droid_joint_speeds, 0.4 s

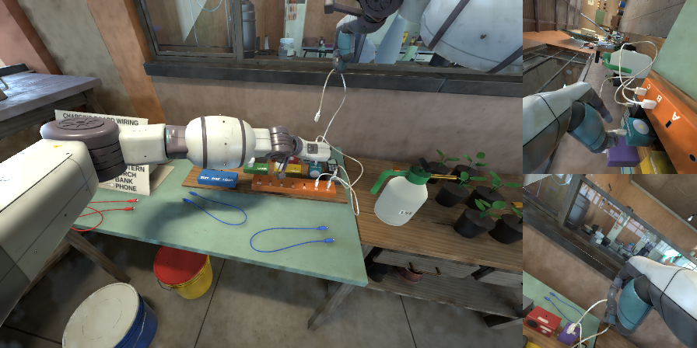R joints 131 39 -81 94 55 -74 57, 900 -128 436, 28 0 -96, 96 0 28, 0, tips 24 46 133, 29 63 135, 9 56 79. L joints 112 29 -97 92 44 -18 -8, 866 -121 125, 71 -17 -68, 3 98 -22, 11, tips 21 -36 153, 24 -81 155, 8 -54 93. Torso joints 398. Base. Camera 233 12 576, 74 10 -66, 14 -99 0

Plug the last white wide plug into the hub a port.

[-0.08, 0.08, -0.04, 0.24, 0.18, -0.19, 0.10, 1.00, 0.000, 0.000, 0.000, 0.000, 0.000, 0.000, 0.000, 0.000, 0.000, 0.08, 0.18, 0.14, 0.45, -0.13, -0.43, 0.19, 0.91, 0.000, 0.000, 0.000, 0.000, 0.000, 0.000, 0.000, 0.000, 0.000, 0.001, 0.000, 0.000, 0.000]
